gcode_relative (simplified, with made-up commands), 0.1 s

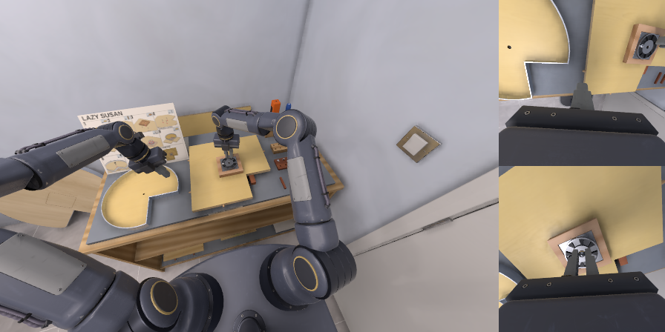R 601 -53 125, -1 -1 -100, -32 -95 1, 12. L 495 210 200, 0 -26 -96, 2 -96 26, 0. Base. Head -14 52. Camera 47 -17 739, 60 -15 -79, -24 -97 0

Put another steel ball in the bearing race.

T1 G91 G1 X1.9 Y7.7 Z-6.6 A0.2 B0.1 C-0.3 S0.0
T2 G91 G1 X0.0 Y0.0 Z0.0 A0.0 B0.0 C0.0 S0.3
